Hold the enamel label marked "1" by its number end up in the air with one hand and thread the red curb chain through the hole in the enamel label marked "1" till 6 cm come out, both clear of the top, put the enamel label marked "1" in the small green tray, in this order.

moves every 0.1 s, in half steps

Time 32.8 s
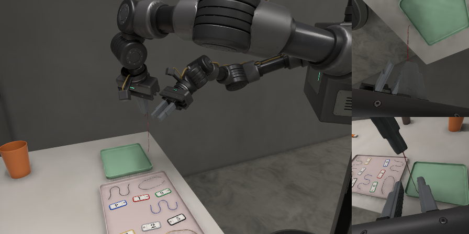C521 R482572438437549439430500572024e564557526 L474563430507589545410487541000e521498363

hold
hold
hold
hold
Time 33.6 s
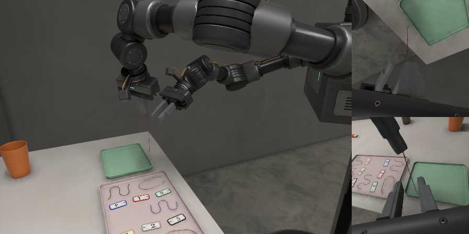C521 R482572438437549439430500572024e564557526 L474563430507589545410487541000e521498363

hold
hold
hold
hold
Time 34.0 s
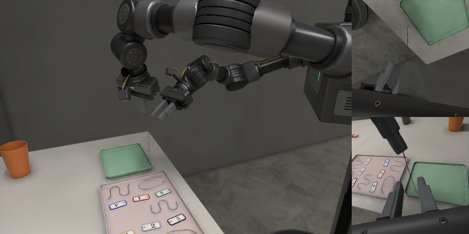C521 R482572438437549439430500572024e564557526 L474563430507589545410487541000e521498363

hold
hold
hold
hold
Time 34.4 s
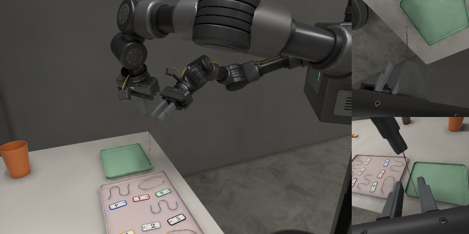C521 R482572438437549439430500572024e564557526 L474563430507589545410487541000e521498363

hold
hold
hold
hold
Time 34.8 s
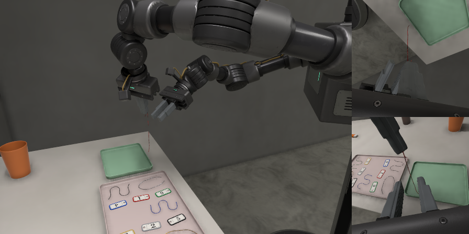C521 R482572438437549439430500572024e564557526 L474563430507589545410487541000e521498363

hold
hold
hold
hold
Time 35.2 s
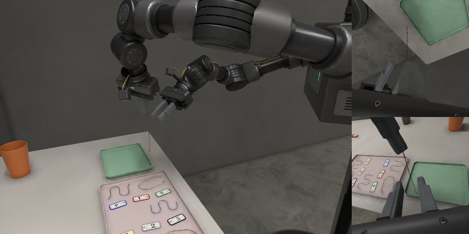C521 R482572438437549439430500572024e564557526 L474563430507589545410487541000e521498363

hold
hold
hold
hold
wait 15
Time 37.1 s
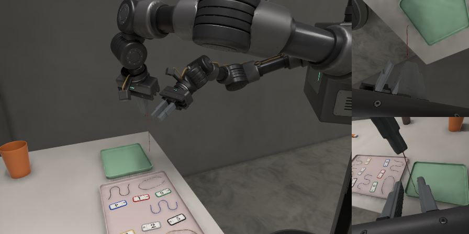C521 R482572438437549439430500572024e564557526 L474563430507589545410487541000e521498363

R496500498
R492500494
R486500486
R482498482
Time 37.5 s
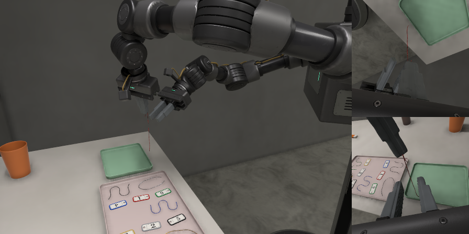C521 R480572436437549439430500572024e564556524 L474563430507589545410487541000e521498363

R478498478
R478498480
R484500484
R488500492
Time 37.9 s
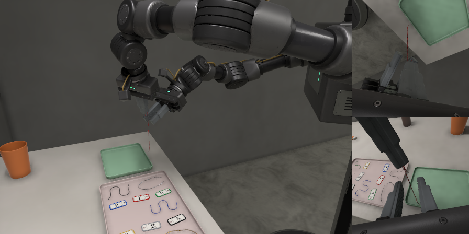C521 R476572433437549439430500572024e562553519 L474563430507589545410487541000e521498363

L502498500
R498498498
hold
R500500500500500500476
hold
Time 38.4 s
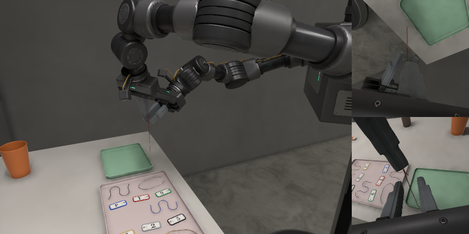C521 R475572432437549439430500572024e562553518 L474563430507589545410487541000e521498363

hold
hold
L500500500
hold
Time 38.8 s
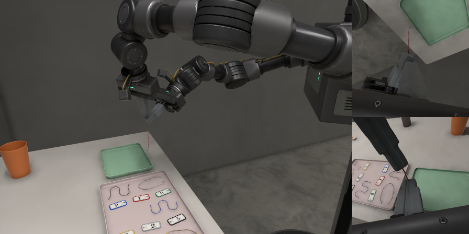C521 R475572432437549439430500572000e562553518 L474563430507589545410487541000e521498363

hold
hold
hold
hold
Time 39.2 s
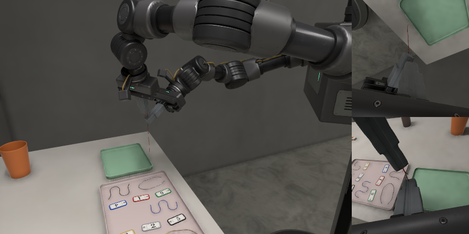C521 R475572432437549439430500572000e562553518 L474563430507589545410487541000e521498363

hold
hold
L496502496
L492508492
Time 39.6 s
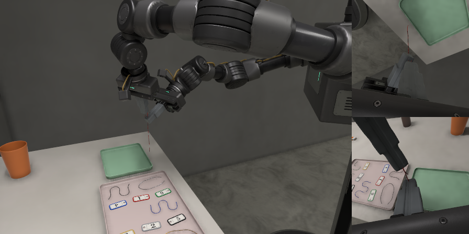C521 R475572432437549439430500572000e562553518 L474563430507589545410486541000e521498363

L484514484
L480518480
L480516480
L486512488500500500516
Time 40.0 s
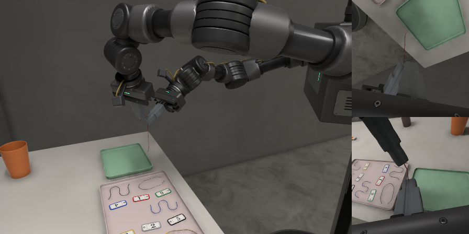C521 R475572432437549439430500572000e562553518 L471566427507589545410487541000e520499363

R502498500 L494506494
L498502498
hold
L500498498
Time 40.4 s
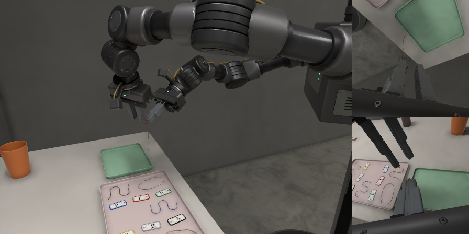C521 R475572432437549439430500572000e562553518 L470567426507589545410487541016e520500364

L496494494498502502500
L494490486496506504514
L490492476492514508500
L490498462488522510500
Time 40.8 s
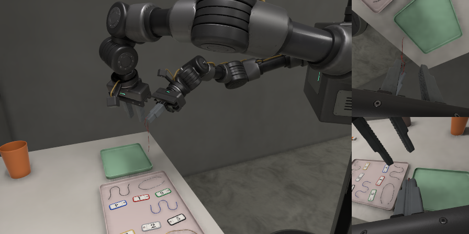C521 R475572432437549439430500572000e562553518 L469566423507590542412485545030e520498365

L490512446484530514500
R500498500 L494528434482534516500
R500492502 L500550426480540516500
R502482504502500498500 L506566422478542516500
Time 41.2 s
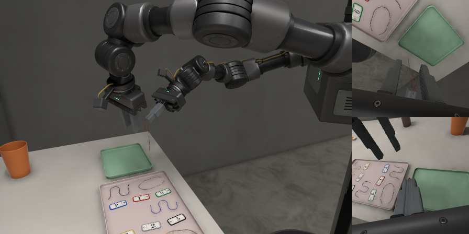C521 R475571433437549439430500572000e562552518 L467571411506595530427484566030e521496365

R504472508 L510578422476544514500
R506462512504498496500 L512580422476544514500
R506456514506498494500 L514578426476542512500
R504448516506498494500 L512576428478540510500e500534474
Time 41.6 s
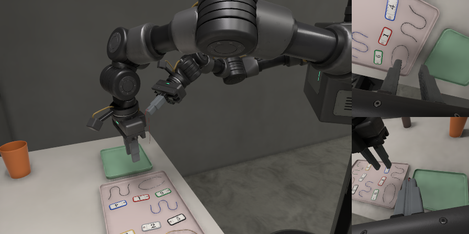C521 R476564435439552440430500571000e560547519 L469586396503599513451490586030e521499360

R506448514506500494500 L510566438480536508500e498540478
R506446516506500494500 L508554448484530506500e500530482
R506446516506498494500 L506536464488520504500e500518490
R506448516506498494500 L506522478494512502500e500512492
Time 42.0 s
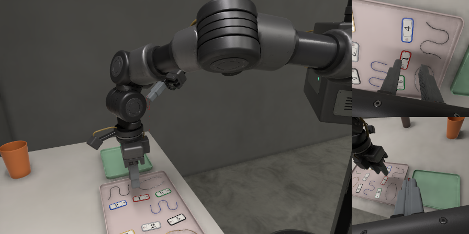C521 R477554437442557442430500571000e558537519 L471597385500600502470499595030e521505357

R506454514 Le500510494
R504464510504500496500 L500502496498502500500
R502478508
R500482504502498498500 L500500500
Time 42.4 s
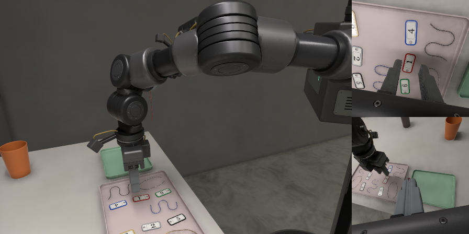C521 R478547440443560443429500571000e557529519 L471599384500600500473500596030e521506356

hold
hold
R502500500
hold
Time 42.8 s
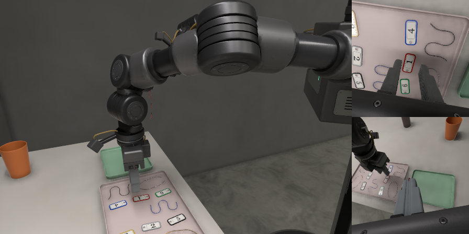C521 R478546440444560443429500570000e557528519 L471599384500600500473500596030e521506356

hold
hold
hold
hold
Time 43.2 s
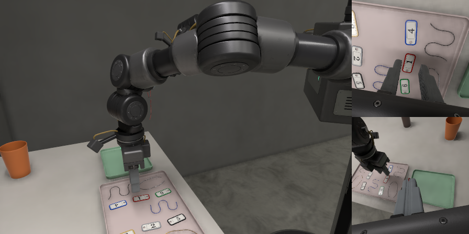C521 R478546440444560443429500570000e557528519 L471599384500600500473500596030e521506356

hold
hold
hold
hold
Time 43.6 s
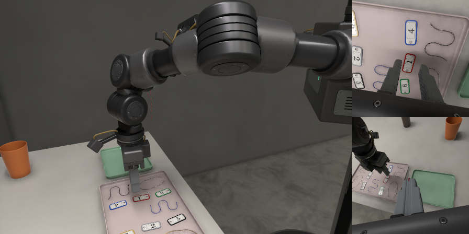C521 R478546440444560443429500570000e557528519 L471599384500600500473500596030e521506356

hold
hold
hold
hold
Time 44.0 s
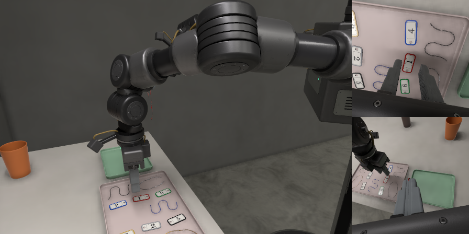C521 R478546440444560443429500570000e557528519 L471599384500600500473500596030e521506356

hold
hold
hold
hold
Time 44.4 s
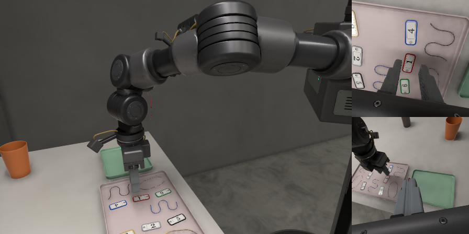C521 R478546440444560443429500570000e557528519 L471599384500600500473500596030e521506356

hold
hold
hold
hold
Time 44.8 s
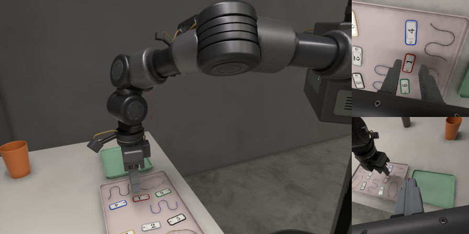C521 R478546440444560443429500570000e557528519 L471599384500600500473500596030e521506356

hold
hold
hold
hold
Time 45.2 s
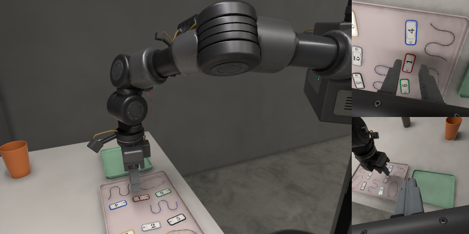C521 R478546440444560443429500570000e557528519 L471599384500600500473500596030e521506356

hold
hold
hold
hold
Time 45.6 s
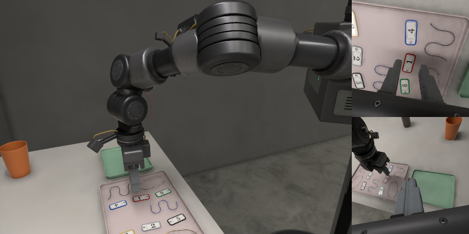C521 R478546440444560443429500570000e557528519 L471599384500600500473500596030e521506356

hold
hold
hold
hold
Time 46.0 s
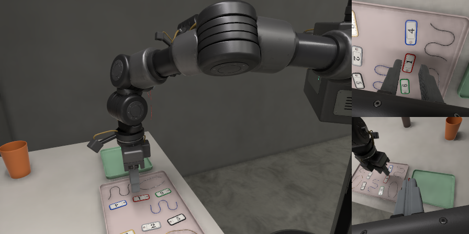C521 R478546440444560443429500570000e557528519 L471599384500600500473500596030e521506356

hold
hold
hold
hold
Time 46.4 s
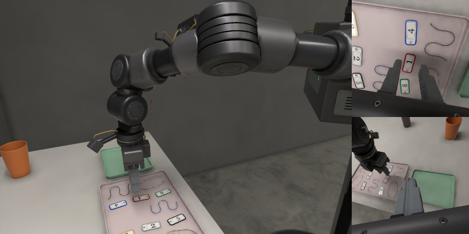C521 R478546440444560443429500570000e557528519 L471599384500600500473500596030e521506356

hold
hold
hold
L500504500
L500512500
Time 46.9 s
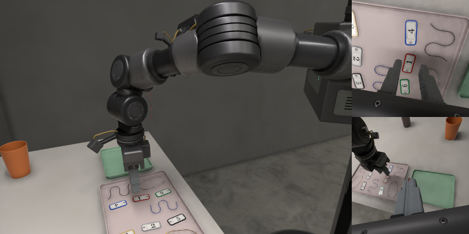C521 R478546440444560443429500570000e557528519 L471599384500600500473500596030e521507356

L500524500
L502532502
L500534502
L500532500e498528496
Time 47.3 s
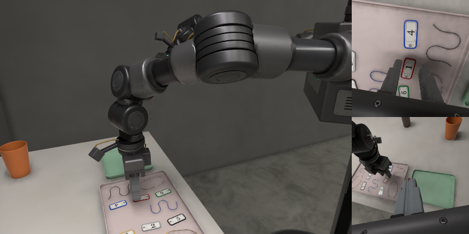C521 R478546440444560443429500570000e557528519 L471605384501600500473500596030e520510357

L500524500e498528496
L502518498e500518494
L500510500
L502508500
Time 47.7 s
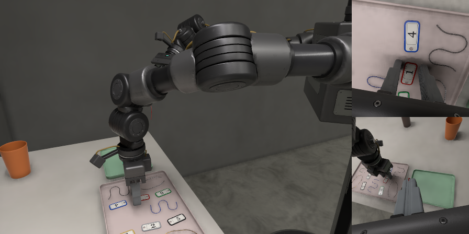C521 R478546440444560443429500570000e557528519 L471609384500600500473500596030e520514357

L500502502
hold
hold
L500502500500500500497
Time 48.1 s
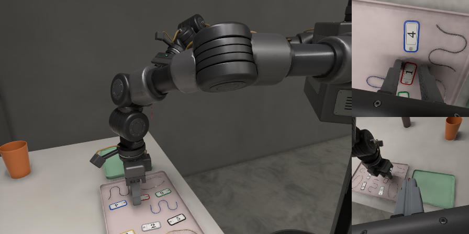C521 R478546440444560443429500570000e557528519 L471609384500600500473500596030e520514357

hold
hold
L500502500500500500497
hold
